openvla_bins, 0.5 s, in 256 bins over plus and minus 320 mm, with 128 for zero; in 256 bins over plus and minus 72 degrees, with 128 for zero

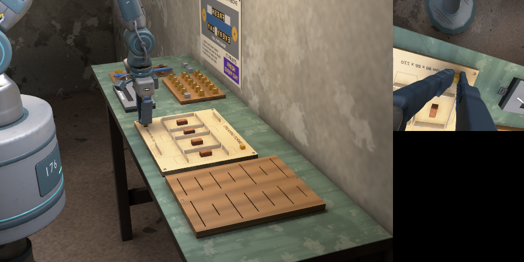R -155 -34 1596, 1 87 49, -31 -46 83, 10. Base. Camera 651, -3 -91 -42

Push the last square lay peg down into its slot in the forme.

129 131 129 128 128 128 0 128 128 128
